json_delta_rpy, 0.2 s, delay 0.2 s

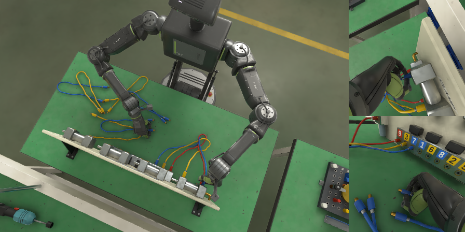R 492 -54 845, -14 37 -92, 93 36 1, 1, tips 18 34 105, 19 57 107, 7 44 72, -10 40 64, -22 39 58. L 633 294 1041, 29 -53 -80, 5 -82 57, 0, tips 17 -36 105, 19 -57 108, 7 -45 63, -10 -43 56, -22 -42 50. Base. Camera 642 158 2110, -22 -9 -97, -39 92 0

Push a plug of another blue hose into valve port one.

{"right": {"position": {"x": 1.3, "y": 0.6, "z": 9.2}, "rotation": {"roll": -0.1, "pitch": 0.3, "yaw": -0.2}, "grip": 0.00, "middle": {"middle_x": 0.0, "middle_y": 0.1, "middle_z": -1.8}, "ring": {"ring_x": 0.0, "ring_y": 0.0, "ring_z": -1.3}, "little": {"little_x": 0.3, "little_y": 0.5, "little_z": -1.6}}, "left": {"position": {"x": 1.3, "y": 1.3, "z": -0.3}, "thumb": {"thumb_x": -2.0, "thumb_y": 16.5, "thumb_z": 10.1}, "index": {"index_x": -3.3, "index_y": -16.5, "index_z": 12.1}}}
